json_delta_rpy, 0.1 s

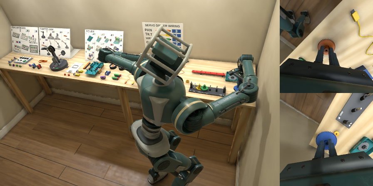R 573 -50 111, -1 -1 -100, 6 100 -1, 14. L 144 468 29, 0 -1 -100, 23 97 -1, 17. Base. Camera -378 -743 1067, 26 71 -66, 88 -45 -14

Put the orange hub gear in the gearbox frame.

{"right": {"grip": 0.07}, "left": {"grip": 0.06}}
